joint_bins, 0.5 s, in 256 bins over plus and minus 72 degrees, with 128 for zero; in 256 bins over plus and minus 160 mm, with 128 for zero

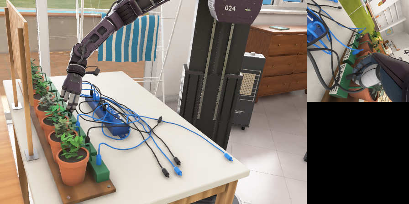R joints -36 52 19 70 -67 27 90, 274 -558 78, 16 -27 -95, 96 28 8, 2, tips 11 35 103, 20 52 106, 5 46 105, -9 34 51, -18 34 46. Torso joints 816. Base. Camera 1209 -298 536, -92 3 -40, -1 100 9

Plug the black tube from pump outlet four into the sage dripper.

128 128 129 128 128 129 127 0 128 130 128 128 127 128 128 127 128 128 128 128 128 128 128 128 128 128 128
